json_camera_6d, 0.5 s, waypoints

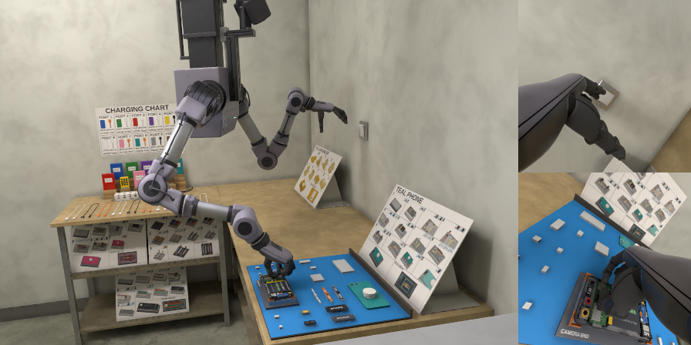R 71 342 1324, 5 97 23, 100 -4 -1, 1, tips 15 34 108, 22 56 110, 5 44 69, -11 41 61, -27 39 55. L 344 -218 1892, 43 83 37, -90 35 26, 96, tips 15 12 123, 26 -105 124, 5 -106 125, -16 -106 122, -40 -102 103. Base. Camera 665, -5 -97 -22
{"right": {"position": [0.071, 0.342, 1.324], "rotation": [-0.003, -0.235, 0.972, 0.999, -0.045, -0.008], "gripper": 0.001, "thumb": [0.015, 0.034, 0.108], "index": [0.022, 0.056, 0.110], "middle": [0.005, 0.044, 0.069], "ring": [-0.011, 0.041, 0.061], "little": [-0.027, 0.039, 0.055]}, "left": {"position": [0.344, -0.218, 1.892], "rotation": [-0.082, 0.440, -0.894, -0.901, 0.351, 0.255], "gripper": 0.096, "thumb": [0.015, 0.012, 0.123], "index": [0.026, -0.105, 0.124], "middle": [0.005, -0.106, 0.125], "ring": [-0.016, -0.106, 0.122], "little": [-0.040, -0.102, 0.103]}, "base": [0.000, 0.000, 0.000]}

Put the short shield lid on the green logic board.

{"right": {"position": [0.070, 0.342, 1.324], "rotation": [-0.003, -0.235, 0.972, 0.999, -0.044, -0.008], "gripper": 0.008, "thumb": [0.015, 0.030, 0.108], "index": [0.022, 0.061, 0.110], "middle": [0.005, 0.044, 0.068], "ring": [-0.011, 0.041, 0.061], "little": [-0.027, 0.039, 0.055]}, "left": {"position": [0.344, -0.218, 1.893], "rotation": [-0.082, 0.440, -0.894, -0.901, 0.351, 0.255], "gripper": 0.096, "thumb": [0.015, 0.012, 0.123], "index": [0.026, -0.105, 0.124], "middle": [0.005, -0.106, 0.125], "ring": [-0.016, -0.106, 0.122], "little": [-0.040, -0.102, 0.103]}, "base": [0.000, 0.000, 0.000]}
